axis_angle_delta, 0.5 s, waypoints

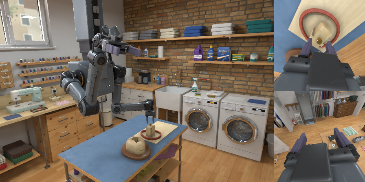R 684 -376 886, 95 -24 -21, -22 -97 10, 94. L 170 530 155, -1 0 -100, 86 50 0, 49. Base. Camera 1154 -928 903, -60 76 -23, 79 61 -3

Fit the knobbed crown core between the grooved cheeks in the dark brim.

right position: 0.0 0.0 0.0
left position: 0.1 -0.1 -2.7; gripper: 1.1
base: 0.0 0.0 0.0
